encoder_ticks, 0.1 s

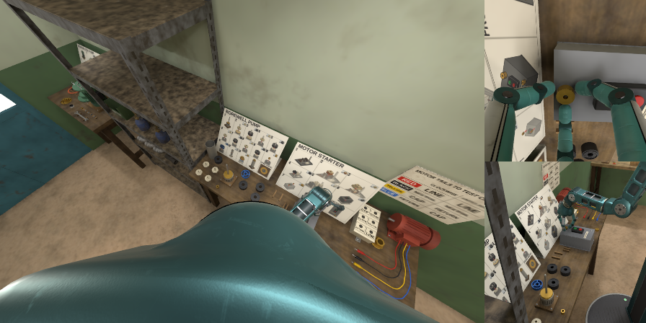R joints 42 10 83 -7 -54 -169, 390 -297 100, 0 0 -100, -63 78 0, 32, tips 0 -24 152, 21 12 152, -21 12 152. Torso joints 827. Base. Camera 97 11 926, 51 9 -85, 17 -99 0
2528,2167,2988,1967,1437,123,32,0,-24,152,21,12,152,-21,12,152,827,0,0,2048

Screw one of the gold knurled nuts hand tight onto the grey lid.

2531,2165,2991,1969,1434,132,24,0,-20,152,17,10,152,-17,10,152,827,0,0,2048
